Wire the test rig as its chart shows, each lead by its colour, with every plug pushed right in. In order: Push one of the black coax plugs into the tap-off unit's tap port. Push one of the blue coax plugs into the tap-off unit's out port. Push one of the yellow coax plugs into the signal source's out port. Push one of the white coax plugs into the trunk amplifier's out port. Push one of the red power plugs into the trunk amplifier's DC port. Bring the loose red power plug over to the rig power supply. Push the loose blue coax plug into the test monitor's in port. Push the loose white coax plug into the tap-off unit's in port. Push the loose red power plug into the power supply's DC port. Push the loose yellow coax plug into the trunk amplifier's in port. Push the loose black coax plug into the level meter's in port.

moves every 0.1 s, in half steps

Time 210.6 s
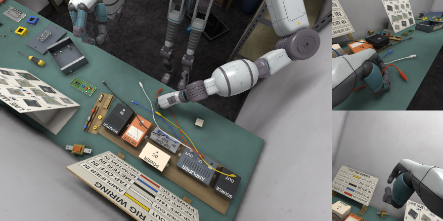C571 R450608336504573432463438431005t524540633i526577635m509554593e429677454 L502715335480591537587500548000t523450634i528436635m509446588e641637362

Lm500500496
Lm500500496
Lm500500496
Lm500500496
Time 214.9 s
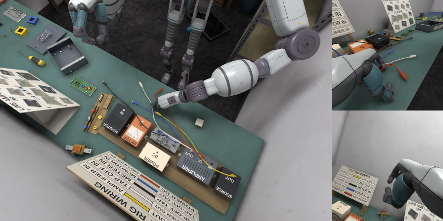C571 R450608336504573432463438431005t524540633i526577635m509554593e429677454 L501715335480591537587500548032t524478636i524405638m509446593e641637362

L496500498
hold
L496498498
L498494499
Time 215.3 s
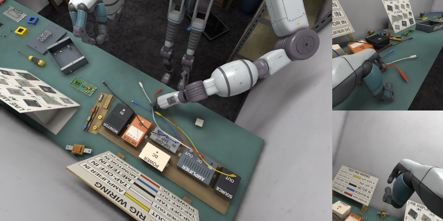C571 R450608336504573432463438431005t524540633i526577635m509554593e429677454 L501715335480591537587500548032t524478636i524405638m509446593e640637362

L498486499502500501500
L499474502
L499462502504500502500
L499452502504500502500e509478491
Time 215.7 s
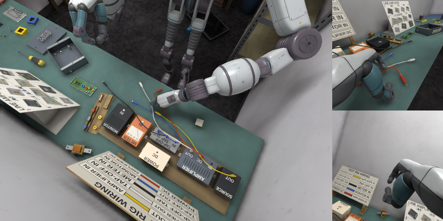C571 R450608336504573432463438431005t524540633i526577635m509554593e429677454 L501709335479590538587500549032t524478636i524405638m509446593e641636361

L499456502504500502500
L499466502
L499482502502500501500
hold
